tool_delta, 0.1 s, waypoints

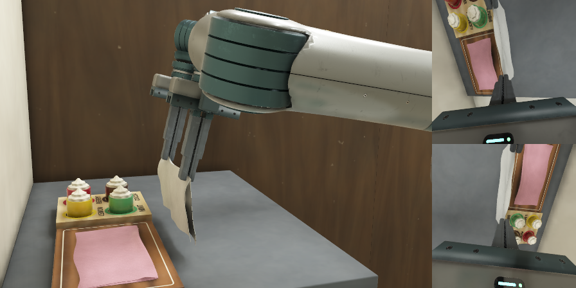R -104 208 996, -22 97 -7, -93 -23 -28, 2. L -52 208 824, -23 97 -6, 93 24 28, 2. Base. Camera 368, 0 18 98, 100 -1 0

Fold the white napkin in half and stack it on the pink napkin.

R542560515489500500501 L458442515511499500503 B500500500
